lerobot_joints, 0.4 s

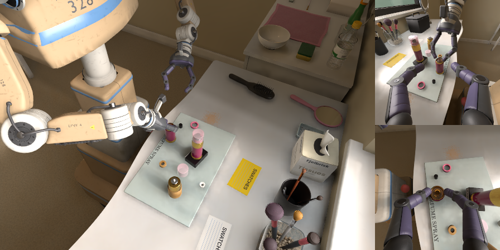R joints 31 26 -51 90 -58 -24 124, 353 -59 103, 12 60 -79, 98 -17 1, 25, tips 0 -21 146, 0 21 147. L joints 17 43 -60 104 -16 5 120, 323 55 171, 31 -89 -34, -94 -33 0, 55, tips 0 37 146, 0 -35 147. Torso joints 605. Base. Camera 671 -538 839, -28 54 -79, 88 47 1
{"right_j1.pos": 30.7, "right_j2.pos": 26.0, "right_j3.pos": -51.3, "right_j4.pos": 90.1, "right_j5.pos": -57.7, "right_j6.pos": -23.6, "right_j7.pos": 124.2, "right_grip.pos": 20, "right_thumb_x.pos": 0.0, "right_thumb_y.pos": -20.9, "right_thumb_z.pos": 146.1, "right_index_x.pos": 0.0, "right_index_y.pos": 20.7, "right_index_z.pos": 146.6, "left_j1.pos": 16.7, "left_j2.pos": 43.4, "left_j3.pos": -60.5, "left_j4.pos": 103.5, "left_j5.pos": -16.3, "left_j6.pos": 5.3, "left_j7.pos": 120.2, "left_grip.pos": 44, "left_thumb_x.pos": 0.0, "left_thumb_y.pos": 36.6, "left_thumb_z.pos": 146.1, "left_index_x.pos": 0.0, "left_index_y.pos": -35.4, "left_index_z.pos": 146.6, "t1.pos": 605.3, "forward.pos": 0.0, "left.pos": 0.0, "turn_left.pos": 0.0}

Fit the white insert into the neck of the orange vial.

{"right_j1.pos": 31.0, "right_j2.pos": 26.9, "right_j3.pos": -50.3, "right_j4.pos": 93.1, "right_j5.pos": -59.4, "right_j6.pos": -24.6, "right_j7.pos": 127.5, "right_grip.pos": 23, "right_thumb_x.pos": 0.0, "right_thumb_y.pos": -23.7, "right_thumb_z.pos": 146.1, "right_index_x.pos": 0.0, "right_index_y.pos": 23.2, "right_index_z.pos": 146.5, "left_j1.pos": 16.7, "left_j2.pos": 43.4, "left_j3.pos": -60.5, "left_j4.pos": 103.5, "left_j5.pos": -16.3, "left_j6.pos": 5.2, "left_j7.pos": 120.2, "left_grip.pos": 44, "left_thumb_x.pos": 0.0, "left_thumb_y.pos": 36.9, "left_thumb_z.pos": 146.0, "left_index_x.pos": 0.0, "left_index_y.pos": -35.6, "left_index_z.pos": 146.4, "t1.pos": 605.3, "forward.pos": 0.3, "left.pos": 0.0, "turn_left.pos": 0.0}
